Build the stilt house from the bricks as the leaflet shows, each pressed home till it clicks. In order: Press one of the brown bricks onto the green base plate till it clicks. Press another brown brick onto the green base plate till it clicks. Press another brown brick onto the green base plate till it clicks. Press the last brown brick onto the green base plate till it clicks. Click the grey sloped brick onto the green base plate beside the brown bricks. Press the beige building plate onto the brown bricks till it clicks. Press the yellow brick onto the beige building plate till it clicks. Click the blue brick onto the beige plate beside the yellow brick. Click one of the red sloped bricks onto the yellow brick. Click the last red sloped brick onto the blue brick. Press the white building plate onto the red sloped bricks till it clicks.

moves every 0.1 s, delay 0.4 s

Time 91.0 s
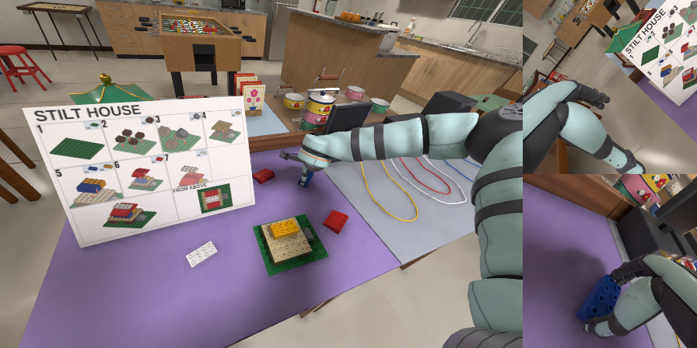C544 R548605362500600500551500586058t513508605i517578606m503578605e592526304 L399521258500600500534500406081t513510603i518411604m503410605e380521181 E479529

R485487455499515499500
R484495453499516499500
R483498452499517500500
R483499451499517500500
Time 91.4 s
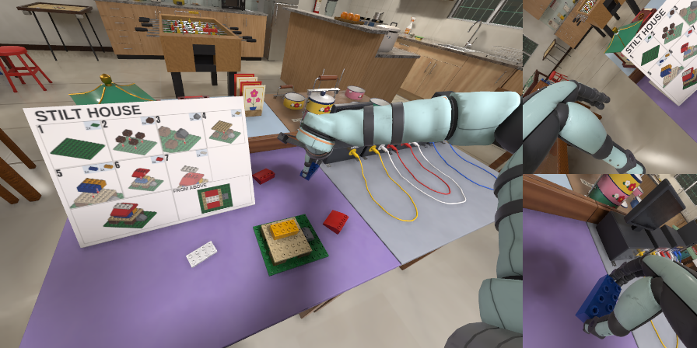C544 R544590351499600501565500576058t513508605i517578606m503578605e592518302 L399522258500600500534500406081t513510603i518411604m503410605e380521182 E479529

R484499451499516499500
R484500451499516499500
R483502451499515500500
R484506453499513500500
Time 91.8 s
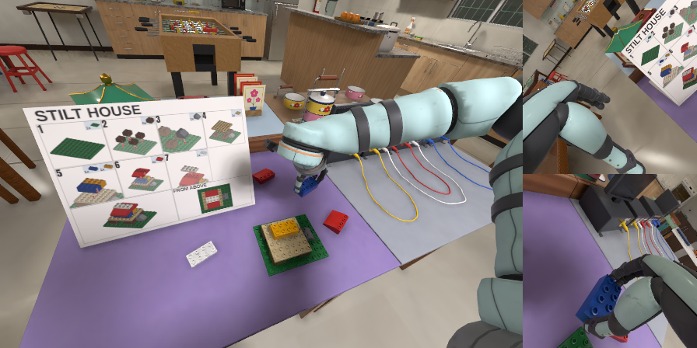C544 R537589330499600501581500558058t513508605i517578606m503578605e584514304 L399522258500600500534500406081t513510603i518411604m503410605e380521181 E479529

R488512462499511500500
R492517473499508500500
R496517485499505500500
R499513493
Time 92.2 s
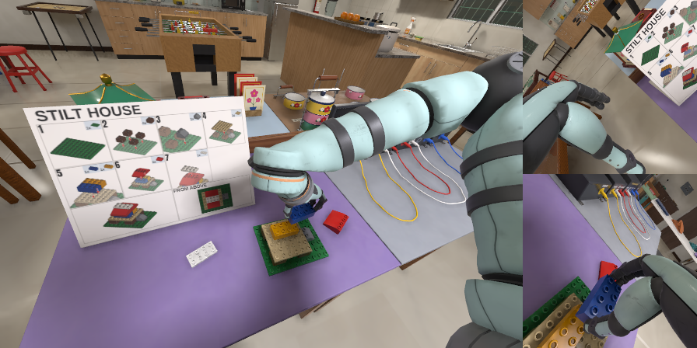C544 R530590310500600501592500539058t513508605i517578606m503578605e573515308 L399522258500600500534500406081t513510603i518411604m503410605e380521182 E479529

R500507497500501501500
hold
hold
hold
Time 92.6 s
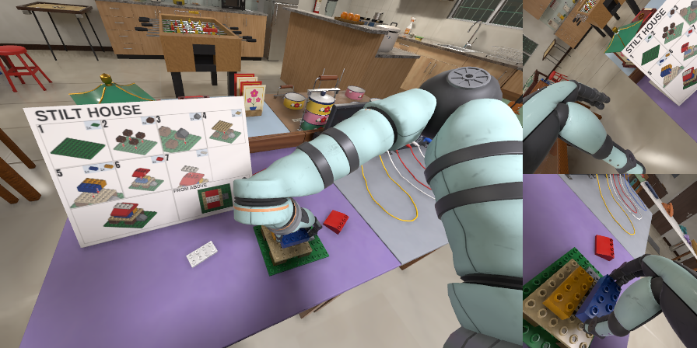C544 R527597302501600500595499532058t513508605i517578606m503578605e567522312 L399522258500600500534500406081t513510603i518411604m503410605e380521181 E479529

hold
hold
R502499500
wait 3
R500504501498499499500
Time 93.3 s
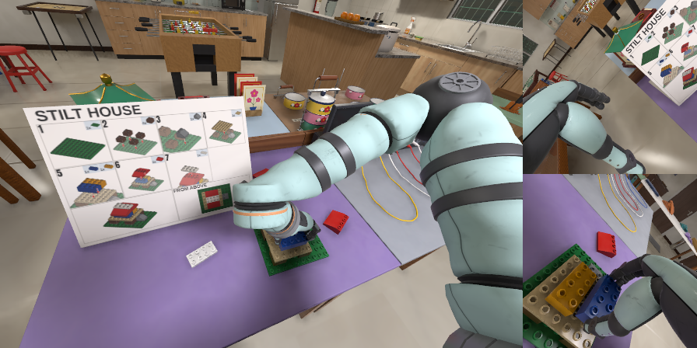C544 R527598302500600500595500531058t513508605i517578606m503578605e567523312 L399522258500600500534500406081t513510603i518411604m503410605e380521181 E479529

R499509502497498499500
R500508502
hold
R501500500
R500500500
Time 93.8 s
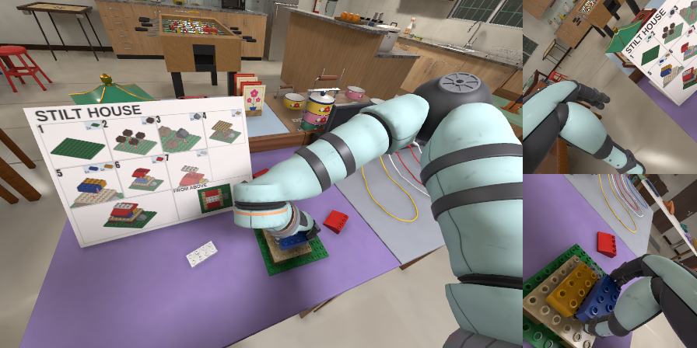C544 R527600303501600498595500532058t513508605i517578606m503578605e566524313 L399522258500600500534500406081t513510603i518411604m503410605e380521182 E479529

R499500499
R499500498
R501500497
R503500497
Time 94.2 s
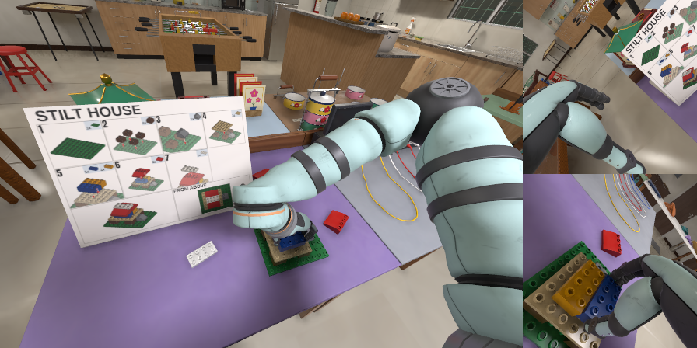C544 R527601303501600498594500533058t513508605i517578606m503578605e566525313 L399522258500600500534500406081t513510603i518411604m503410605e380521182 E479529

R503500499
R503500501
R502502501
R500504500
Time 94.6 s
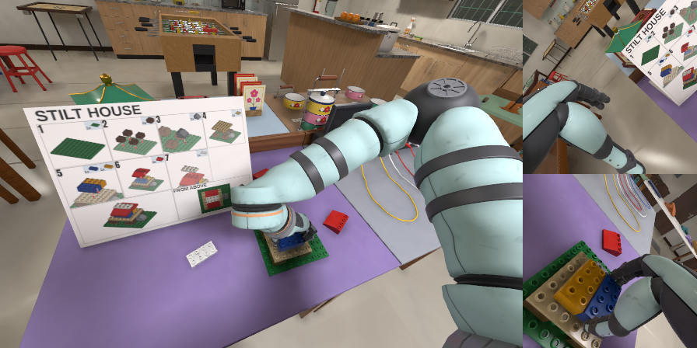C544 R527602303501600498594500533058t513508605i517578606m503578605e566525313 L399522258500600500534500406081t513510603i518411604m503410605e380521181 E479529

R500505500
R500506500
hold
Rt502524496m501490500
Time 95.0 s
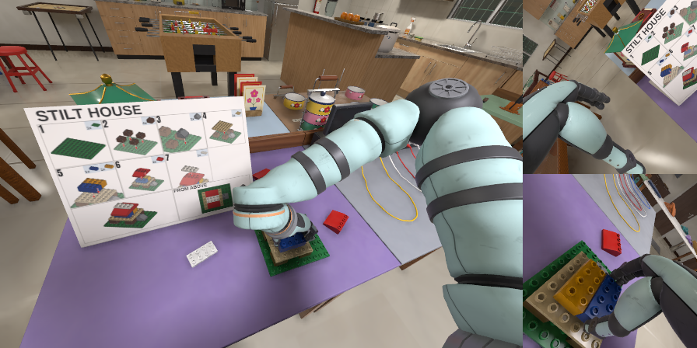C544 R527602303501600498594500533058t513508604i517578606m503578605e566525314 L399522258500600500534500406081t513510603i518411604m503410605e380521182 E479529

R501505500
hold
Rt502528494i500482500m500488499
R501506500t503533492i500478500m500486499
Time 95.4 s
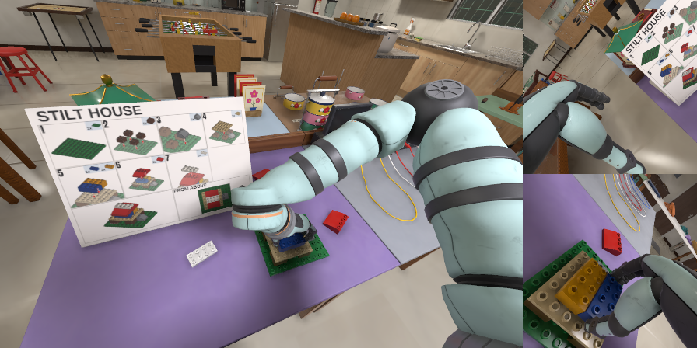C544 R527602304501600498594500533058t512509604i517579606m503579605e565525314 L399522258500600500534500406081t513510603i518411604m503410605e380521182 E479529

R501508500t503534492
R501509500i500477500
R501508500m501485499
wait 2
R501503500t502526495i500483501m500489500
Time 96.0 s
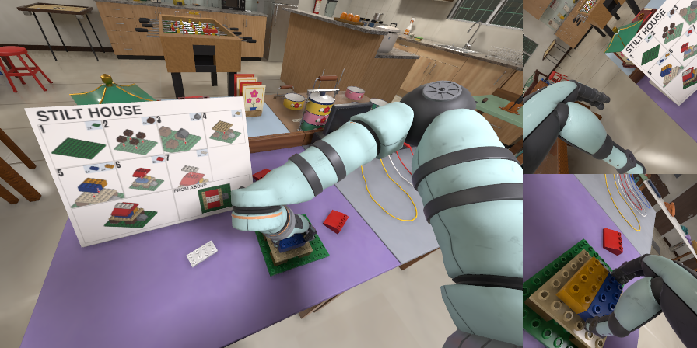C544 R527603304501600498594500533057t512509604i517579606m503580605e565526314 L399522258500600500534500406081t513510603i518411604m503410605e380521182 E479529

R502498500t501509499i500494500m500496500
R501498500t500499500i500501500m500501500
Rt500499500i500502500
Rt500499500i500502500m500502500
Rt500499500i500502500m500502500
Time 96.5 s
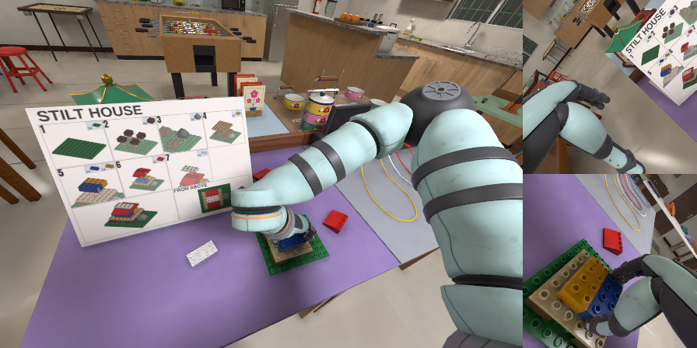C544 R527603303501600498594500533058t512509604i518579606m503580605e565526314 L399522258500600500534500406081t513510603i518411604m503410605e380521182 E479529

Rt500494499i500505499m500505500
Rt500486500i500506499m500508500
Rt500488500i500505499m500506500
Rm500502500
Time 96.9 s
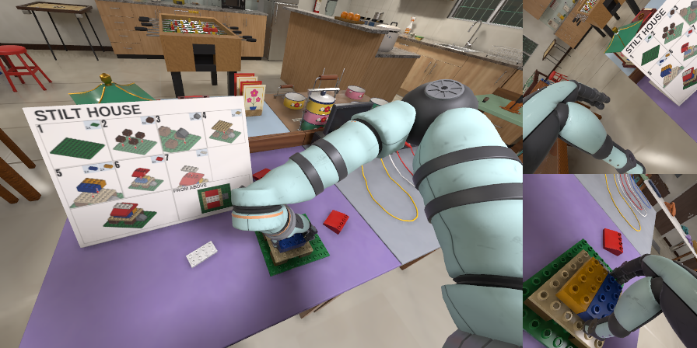C544 R527603303501600498594500533063t512506604i518582606m503582605e565525313 L399521258500600500534500406081t513510603i518411604m503410605e380521181 E479529

R502493500500501500500t500496500m500501501
R502482500500504500500t500495499
R507477502500512500500
R515479506500522500500
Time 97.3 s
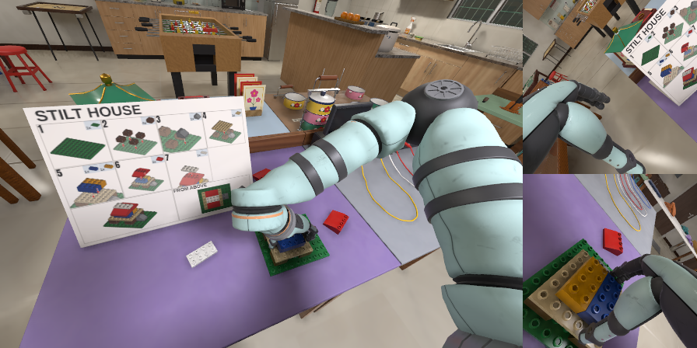C544 R527603303501600498594500533080t512494604i518589604m503589605e565525313 L399521258500600500534500406081t513510603i518411604m503410605e380521181 E479529

R521485509500530500500
R523492511500533500500
R522497511501534499500
R521499510501534499500
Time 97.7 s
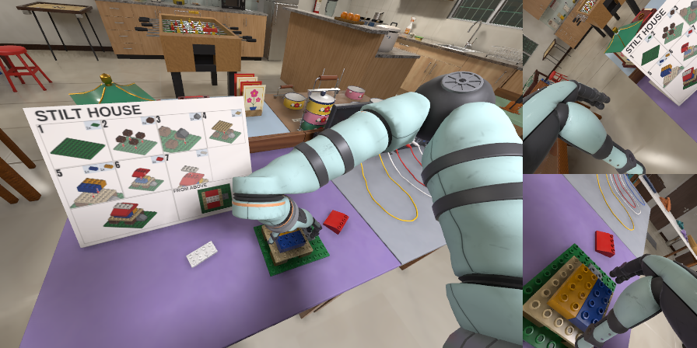C544 R529595304501600497598500520080t512490603i518589604m503590606e571521311 L399522258500600500534500406081t513510603i518411604m503410605e380521182 E479529

R521499509500535500500
R520499508500535500500
R519499508501535499500
R519499508501535499500
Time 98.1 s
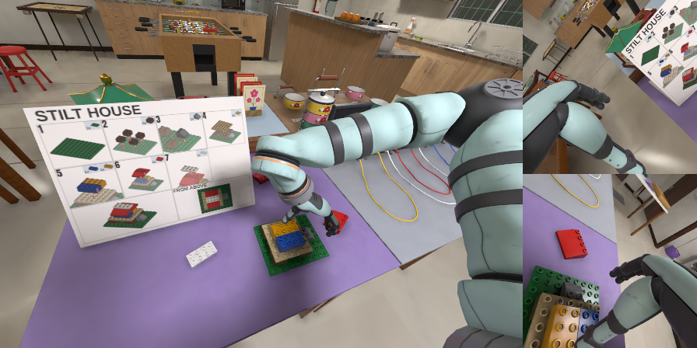C544 R538593309500600498595500470080t512489603i518589604m503590606e583524308 L399521258500600500534500406081t513510603i518411604m503410605e380521181 E479529

R519499508500534500500
R519500508500534500500
R519500508500535499500
R519499508500535499500
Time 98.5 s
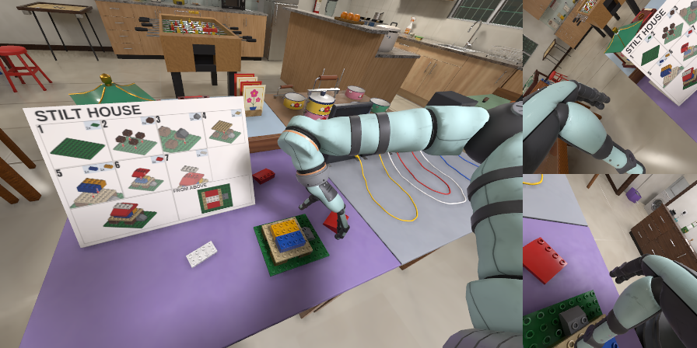C544 R546592313499600499566500425080t512489603i518589604m503590606e595528304 L399521258500600500534500406081t513510603i518411604m503410605e380521181 E479529

R519499509501534500500
R520501509501534500500
R520504509500534500500
R519509509500533500500
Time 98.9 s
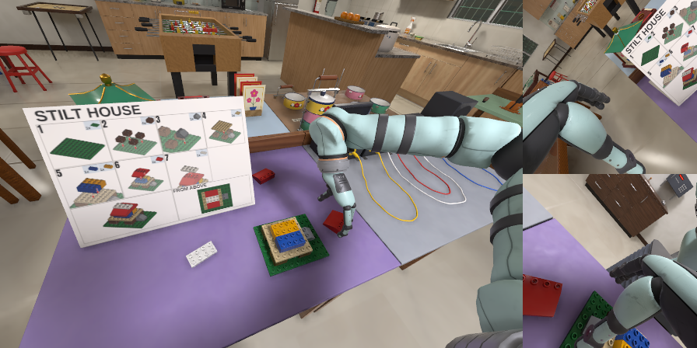C544 R554593317499600499519499402080t512489603i518589604m503590606e605531297 L399521258500600500534500406081t513510603i518411604m503410605e379521181 E479529

R516513507500530499500
R511515504500524499500
R505514502500517500500
R502511500500511500500
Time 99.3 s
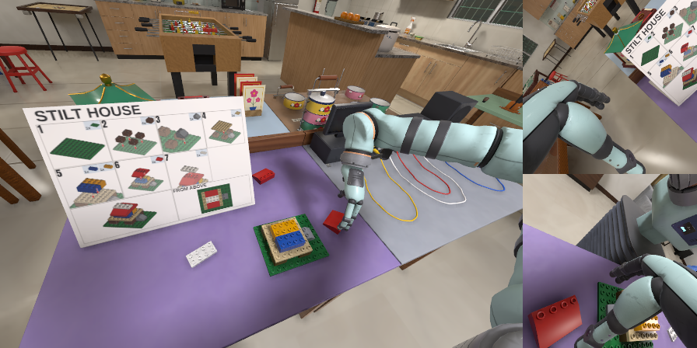C544 R563594321499600500467500406080t512489603i518589604m503590606e613532289 L399521258500600500534500406081t513510603i518411604m503410605e379521181 E479529

R501506499501506500500
hold
R500499499
R500499499500500500500
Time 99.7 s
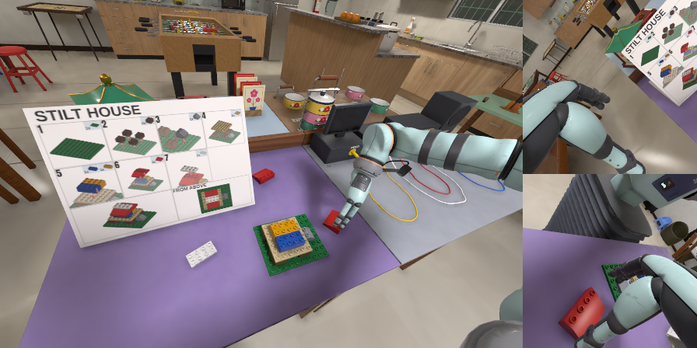C544 R567601323500600499438499422080t512489603i518589604m503590606e615533286 L399521258500600500534500406081t513510603i518411604m503410605e379521182 E479529

hold
R500504499t500506502i500495501m500494500
R499512499t500511502i500489501m500489500
R499516499t500511501i500487500m500489499e494503508
R499514499t500512500i500489500m500489500e495502507
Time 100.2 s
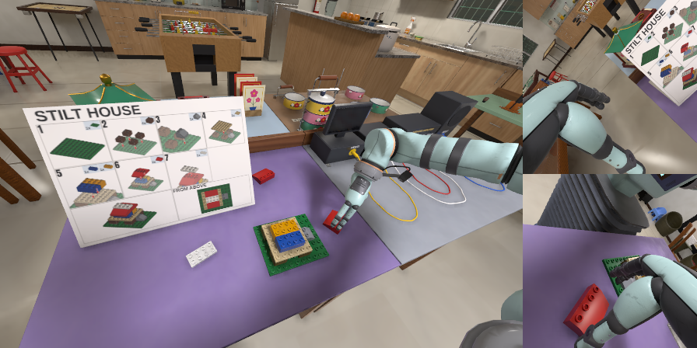C544 R567603323500600500435500424080t512489603i518589604m503590606e616533286 L399521258500600500534500406081t513510603i518411604m503410605e379521181 E479529

R500510499t500509500i500490500m500488500
R500505499t500503500i500499500m500495500
R500502499t500504500i500497500m500499500
Rt501515500i500492500m500498499
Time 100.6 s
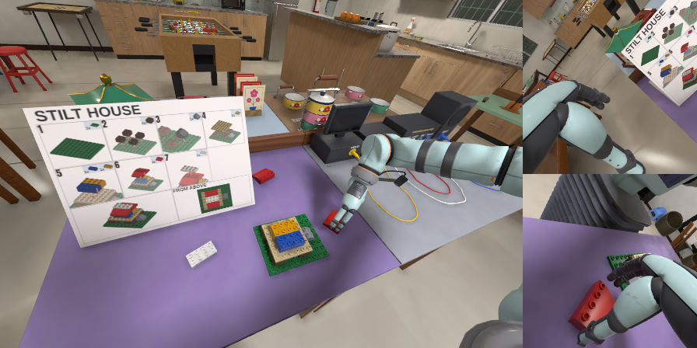C544 R567608323500600500435500424065t513500605i518576605m503579605e614534288 L399521258500600500534500406081t513510603i518411604m503410605e379521182 E479529

Rt501525498i500485499m500494499
Rt502528498i500483499m500492499
Rt502527497i499482498m500491499
R500493499m500490499
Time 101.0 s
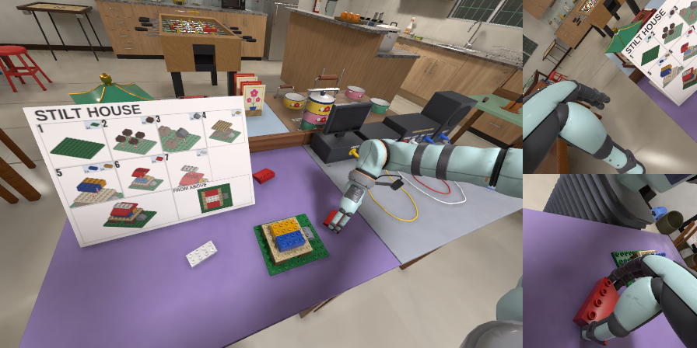C544 R566610323500600500435500424060t512501604i518574605m503575605e614535289 L399521258500600500534500406081t513510603i518411604m503410605e379521182 E479529

R500481499500501500500
R497467498500505500500
R490457495500509500500
R480460492500512500500
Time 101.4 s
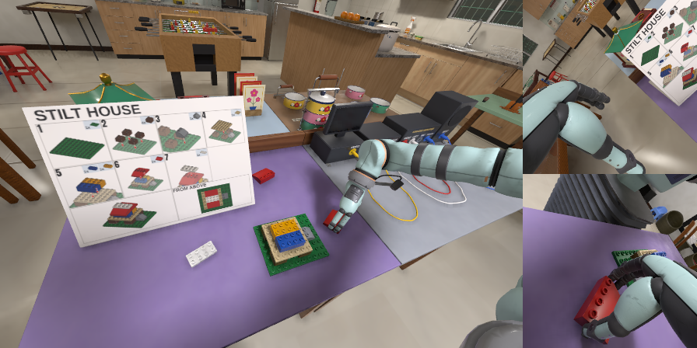C544 R566609323500600500435500424058t513503605i517573605m503574605e614534288 L399521258500600500534500406081t513510603i518411604m503410605e379521182 E479529

R468473489500514500500
R459486487499516501500
R455494485499516501500
R453498484500516501500
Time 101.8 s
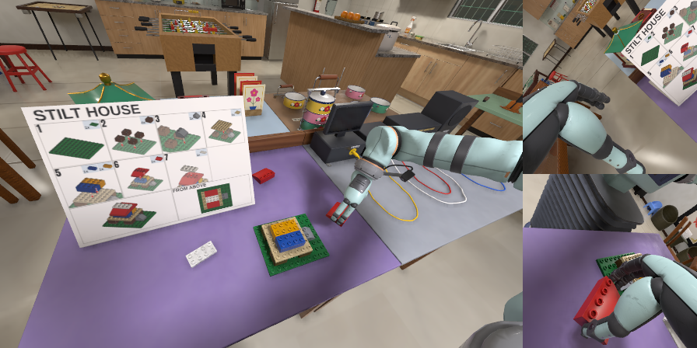C544 R563596322500600500428500431058t513503605i517573605m503574605e617530283 L399521258500600500534500406081t513510603i518411604m503410605e379521181 E479529

R453499484500515501500
R457500485500513501500t500527497m501491499
R464502488500510501500
R474504491500506501500
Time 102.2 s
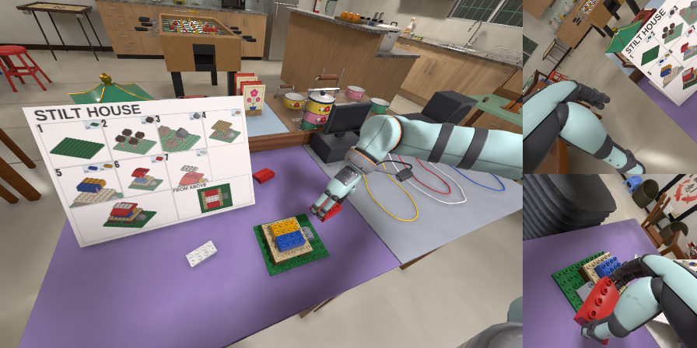C544 R545591317501600500414500449058t513503605i517573605m503574605e616529284 L399521258500600500534500406081t513510603i518411604m503410605e379521182 E479529

R484507494500504501500e491500510
R493506496e494500506
R498502498
hold
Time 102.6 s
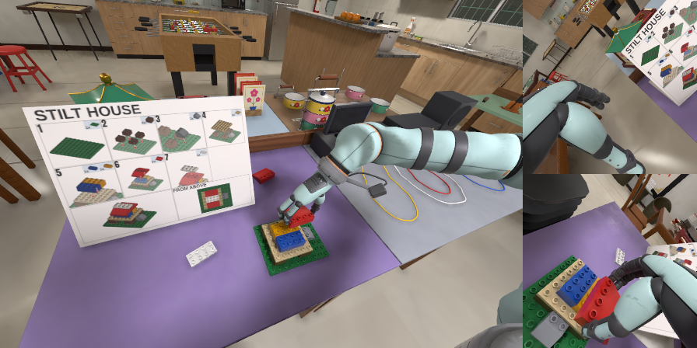C544 R527592311500600500406500466058t512503605i517573605m503574605e612531290 L399521258500600500534500406081t513510603i518411604m503410605e380521182 E479529

hold
hold
R499504499500501499500
R499508499
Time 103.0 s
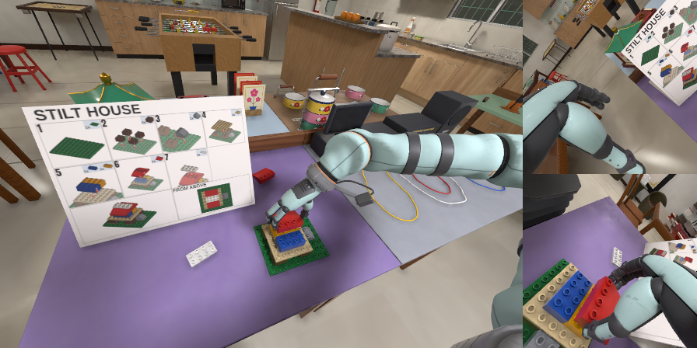C544 R525594310500600500405500468058t512503605i517573605m503574605e610531291 L399521258500600500534500406081t513510603i518411604m503410605e379521182 E479529

R500506500500500499500
R502502501
R501500500
R499500500
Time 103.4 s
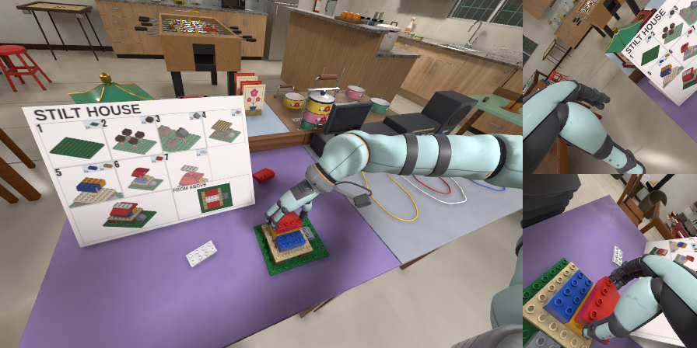C544 R525596310501600499405500469058t512503605i517573605m503574605e610531292 L399521258500600500534500406081t513510603i518411604m503410605e380521182 E479529

R498500499t502527497
R498500498
R500500497
R502500497
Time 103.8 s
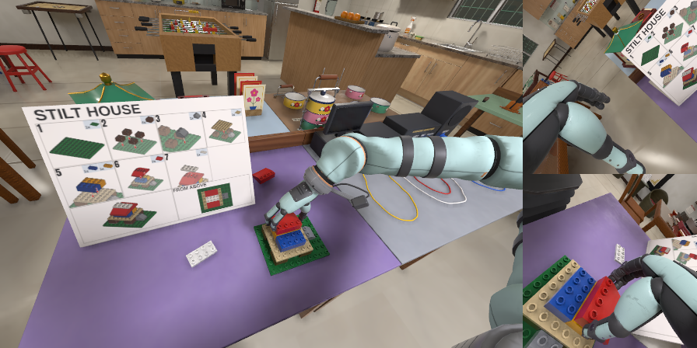C544 R525596311501600499405501468058t512503605i517573605m503574605e609532293 L399521258500600500534500406081t513510603i518411604m503410605e379521182 E479529

R503500499
R503501500
R501502500
R500504500
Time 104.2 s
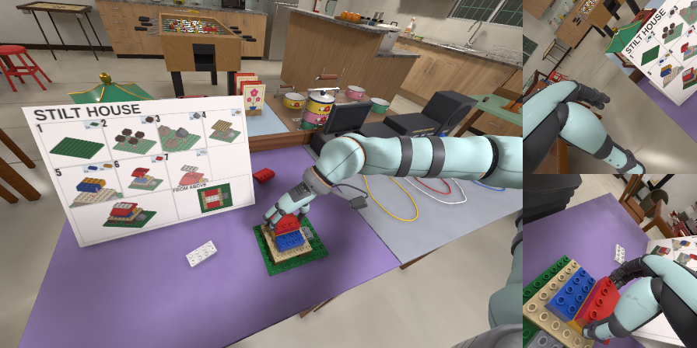C544 R525597310501600500405501468058t512503604i517573605m503574605e610532293 L399521258500600500534500406081t513510603i518411604m503410605e380521182 E479529

R500505500
R500506499
hold
R501506500
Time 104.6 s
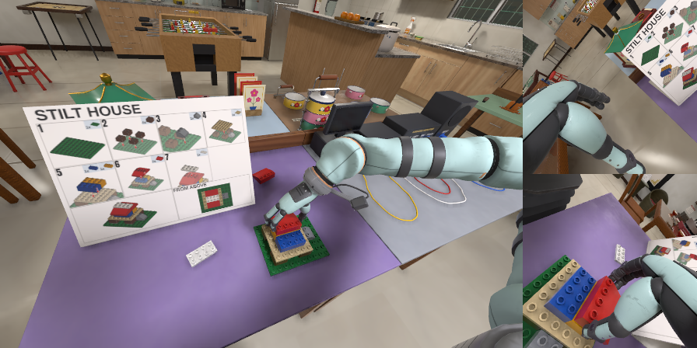C544 R525597311501600500405501468058t512503604i517573605m504574605e609532293 L399521258500600500534500406081t513510603i518411604m503410605e379521182 E479529

hold
hold
R501507500t503533495i500481498m500490499
R501508500t503538493i500477497m500489499
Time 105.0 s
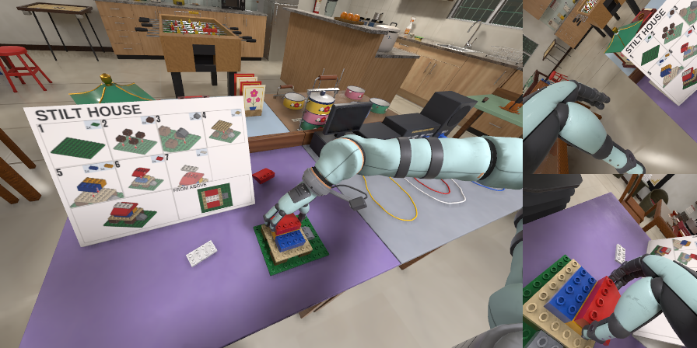C544 R524597311501600500405501468058t512502604i517572605m504573605e609532294 L399521258500600500534500406081t513510603i518411604m503410605e380521182 E479529

R501509499t503539493m500488499
R501508499i499476497
hold
R501508500
